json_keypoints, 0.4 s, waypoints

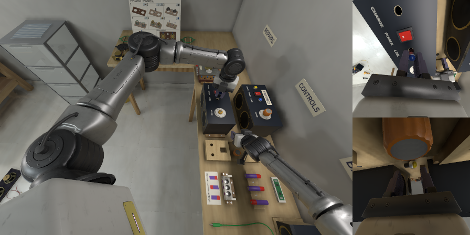R 600 102 44, 37 53 -76, -82 57 0, 42. L 607 296 174, 1 0 -100, 50 -86 1, 16. Base. Camera 196 57 654, 27 43 -86, 84 -54 0
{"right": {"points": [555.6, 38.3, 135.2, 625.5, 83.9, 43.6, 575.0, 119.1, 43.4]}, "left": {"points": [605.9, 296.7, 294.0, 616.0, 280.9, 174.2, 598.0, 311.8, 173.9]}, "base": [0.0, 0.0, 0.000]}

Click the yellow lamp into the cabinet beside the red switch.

{"right": {"points": [565.1, 47.1, 123.9, 632.8, 94.9, 31.7, 581.2, 128.7, 32.0]}, "left": {"points": [600.6, 293.3, 281.9, 605.3, 284.0, 161.9, 595.2, 301.3, 161.9]}, "base": [0.1, -0.1, 0.000]}
